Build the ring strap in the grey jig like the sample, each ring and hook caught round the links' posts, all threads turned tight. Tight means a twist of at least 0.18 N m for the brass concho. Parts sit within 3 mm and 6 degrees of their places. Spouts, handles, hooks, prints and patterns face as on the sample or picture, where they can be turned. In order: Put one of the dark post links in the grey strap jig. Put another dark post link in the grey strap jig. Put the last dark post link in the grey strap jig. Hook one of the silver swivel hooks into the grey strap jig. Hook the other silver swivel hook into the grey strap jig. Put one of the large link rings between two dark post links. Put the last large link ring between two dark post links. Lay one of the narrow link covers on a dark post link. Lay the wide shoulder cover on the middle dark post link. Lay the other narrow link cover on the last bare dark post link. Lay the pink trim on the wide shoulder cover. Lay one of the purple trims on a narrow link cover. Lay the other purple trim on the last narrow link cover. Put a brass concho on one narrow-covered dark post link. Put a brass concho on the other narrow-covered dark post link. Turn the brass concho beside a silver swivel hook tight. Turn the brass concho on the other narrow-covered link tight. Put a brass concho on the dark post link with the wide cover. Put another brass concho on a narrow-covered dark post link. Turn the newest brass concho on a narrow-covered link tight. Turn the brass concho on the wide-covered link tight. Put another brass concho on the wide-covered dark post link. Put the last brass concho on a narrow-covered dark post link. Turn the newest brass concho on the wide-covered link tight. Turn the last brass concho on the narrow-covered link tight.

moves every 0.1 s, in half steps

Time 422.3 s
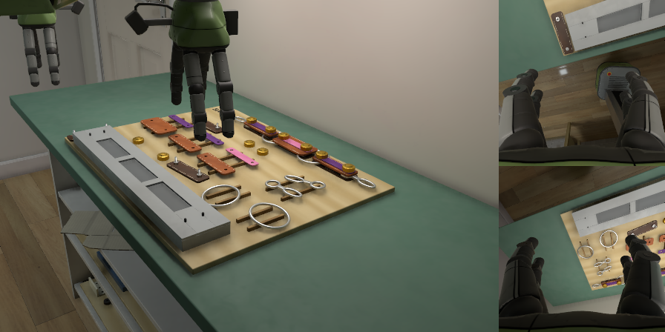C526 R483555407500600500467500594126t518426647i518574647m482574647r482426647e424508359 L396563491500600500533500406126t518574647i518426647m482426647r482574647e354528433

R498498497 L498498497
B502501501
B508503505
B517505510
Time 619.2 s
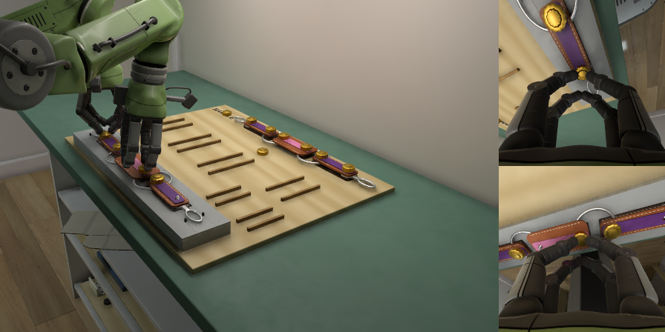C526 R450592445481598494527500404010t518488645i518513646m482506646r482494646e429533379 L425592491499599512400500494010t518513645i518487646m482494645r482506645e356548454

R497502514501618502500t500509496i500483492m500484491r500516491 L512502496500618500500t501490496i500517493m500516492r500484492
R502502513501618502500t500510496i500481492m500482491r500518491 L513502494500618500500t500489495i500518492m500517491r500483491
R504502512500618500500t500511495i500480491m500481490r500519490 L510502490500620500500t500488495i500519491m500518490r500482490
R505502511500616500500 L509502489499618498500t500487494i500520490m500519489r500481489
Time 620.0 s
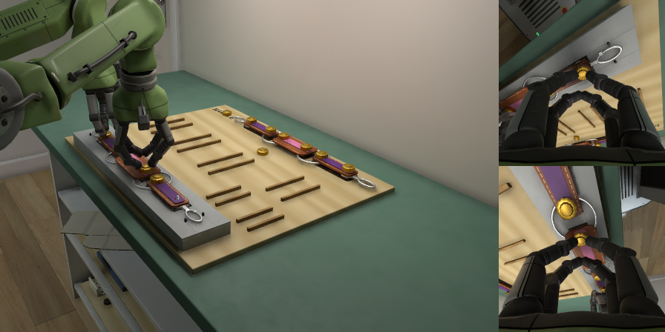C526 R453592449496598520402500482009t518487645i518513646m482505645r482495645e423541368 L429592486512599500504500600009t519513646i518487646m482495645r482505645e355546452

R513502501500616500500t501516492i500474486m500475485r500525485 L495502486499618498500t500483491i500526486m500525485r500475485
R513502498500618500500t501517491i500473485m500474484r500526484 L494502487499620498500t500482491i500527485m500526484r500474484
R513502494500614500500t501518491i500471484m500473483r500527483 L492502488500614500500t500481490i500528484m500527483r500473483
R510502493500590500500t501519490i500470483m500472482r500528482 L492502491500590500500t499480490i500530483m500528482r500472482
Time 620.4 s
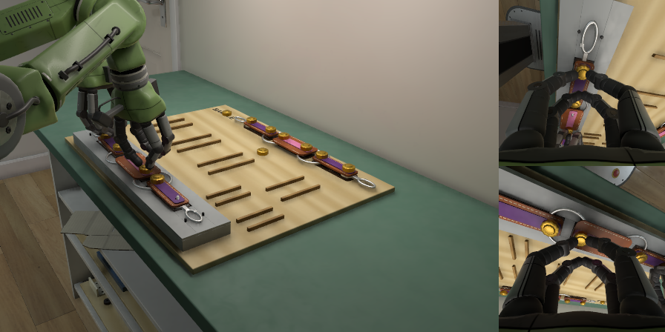C526 R455592449511598518414500551009t518487645i518513646m482505645r482495645e425543366 L427592484509599491569500572009t519513645i518487646m482495645r482505645e357544452

R507502495500564500500i500469482m500471481r500529481 L494502495499566498500
R505502497500550500500t501520489i500468481m500470480r500530480 L495502496499552498500t499479489i500532481m500530480r500470480
R505502497500544500500t501521489i500467481m500469479r500531479e505496507 L496502498500546500500e503500501
R505502497500534500500t501522488i500467480m500468478r500532478 L498502497500534500500t499477487i500534479m500532478r500468478
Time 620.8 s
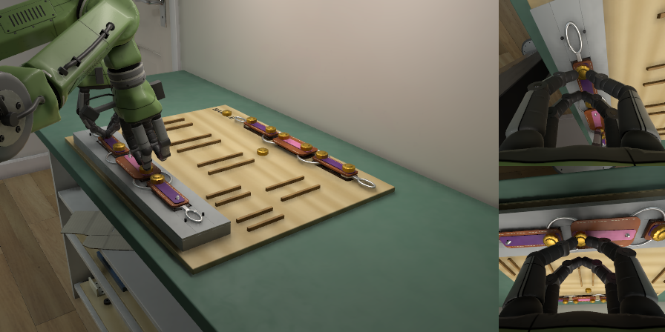C526 R457592448517598511446500584009t517487645i518512645m482505645r482495645e426543368 L426592483504599488594500534009t520513645i518487646m482495645r482505645e358543453

R503502498500524500500t501523487i500466479m500467477r500533477 L499502498500524500500
R503502498499518498500i500465478m500466476r500534476 L499502498500518500500t499476486i500536477m500533476r500467476
R500500500500492500500t501524486i500464477m500466475r500535475 L502500499500494500500t498475486i500537476m500534475r500466475
Rt501525486i500463476m500465474r500536474 L503500501t498474485i500538475m500535474r500465474
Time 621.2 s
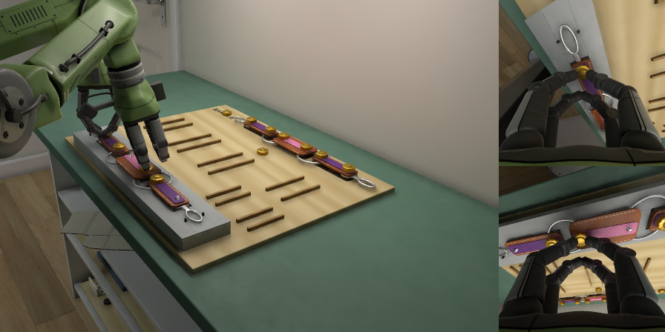C526 R457592448519598508459500591009t517487645i518512645m482505645r482495645e426543369 L425592482502599488598500519009t520513645i518487646m482495645r482505645e358543453

Rt501526485i500462475m500464473r500536473
Ri500461474m500463472r500537472 Lt499473484i500539473m500537472r500463472
Rt500527484i500460473m500462471r500538471 Lt500472483i500540472m500537471r500462471
R502502499500508500500t500528483i500460471m500461469r500539469 L502500499500508500500i500541471m500538470r500462470
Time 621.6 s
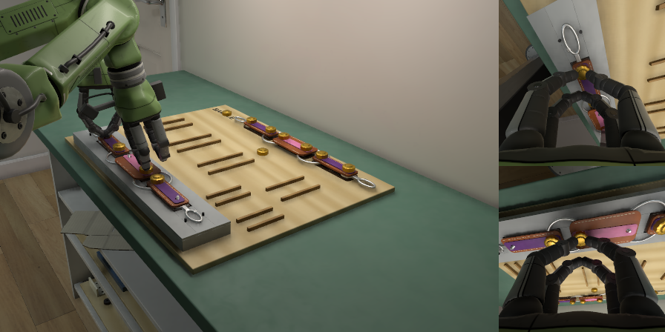C526 R457592448518598509454500589009t518487645i518512646m482505645r482495645e426543368 L425592483503599488597500525009t519512645i518487646m482495645r482505645e358543453

R505502497501522497500t500529482i500459470m500461468r500539468 L501502497499522498500t499471482i500542470m500539469r500461469
R507504495501532497500i500458469m500460467r500540467 L499502498501532497500t499470481i500543469m500540468r500460468
R505504494499536498500t501530481i500457468m500459466r500541466 L497504499501536497500i500544468m500540467r500460467
R507504495500530500500 L500504500500530500500t499469480i500544467m500541466r500459466
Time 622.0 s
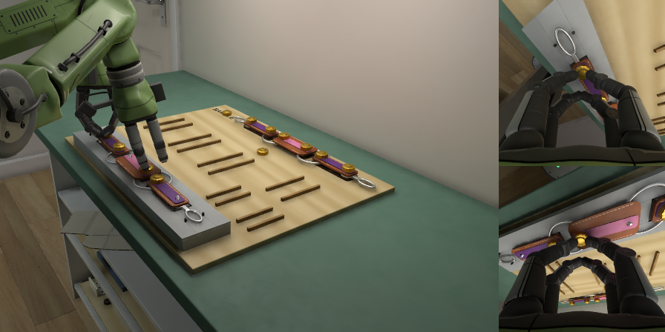C526 R457592447520598506473500596009t517487645i518512646m482504645r482495645e427543370 L424593482501599488600499505009t520512645i518487646m482495645r482505645e358543453

R505504497
hold
hold
L500502500499516498500
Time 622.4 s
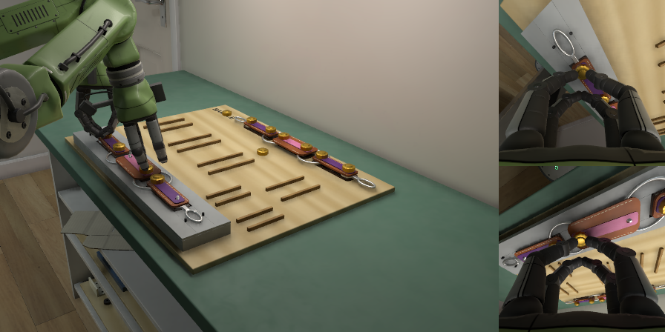C526 R457592447520598506477499597009t517487645i518512646m482504645r482495645e427543370 L424593482500599488600500501009t520512645i518487646m482495645r482504645e358542453

L500502500499528498500
L498504501500534500500
L500504500500532500500
L500504500500522500500
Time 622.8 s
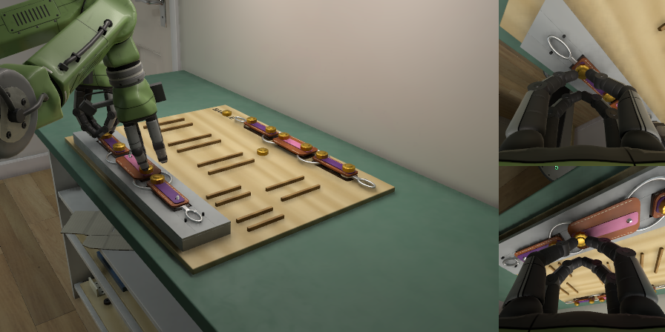C526 R457592447520598506477499597009t517487645i518512646m482504645r482495645e427543370 L424592482497599488598500480009t521512645i518487646m482495645r482504645e359541453

hold
hold
L503504501500510500500
L501504502500518500500
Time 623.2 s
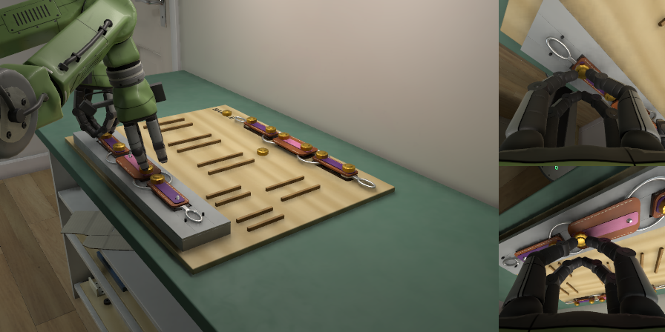C526 R457592447520598506477499597009t517487645i518512646m482504645r482495645e427543370 L423593482497599488597500476009t521512645i518487646m482495645r482504645e359541453

L501504502499522498500
L501504502499522498500
hold
L503504501500508500500
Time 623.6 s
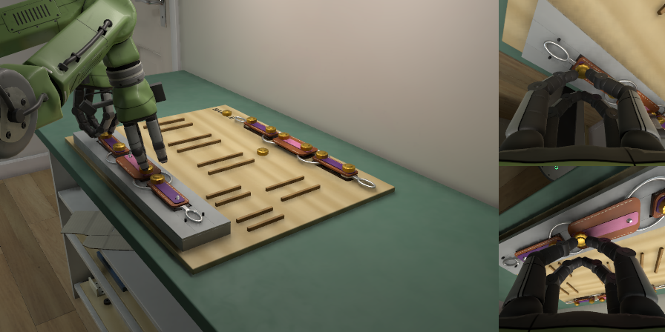C526 R457592447520598506477499597009t517487645i518513646m482504645r482495645e427543370 L423592482496599488594500466009t521512645i518487646m482495645r482504645e359541454

hold
hold
L504504502500510500500
L502504503500516500500
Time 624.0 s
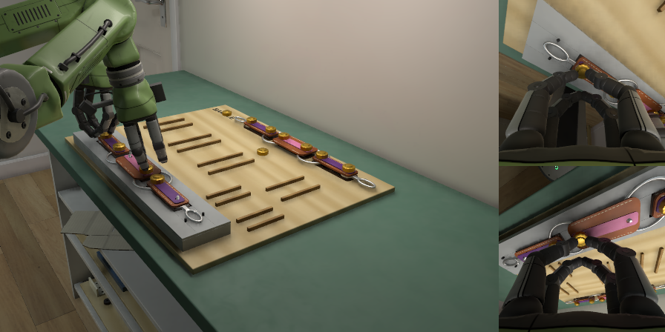C526 R457592447520598506477499597009t517487645i518513646m482504645r482495645e427543370 L423592482495599489593500463009t521512645i518487646m482495645r482504645e359540454

L502504503499520498500
L502504503499520498500
hold
hold
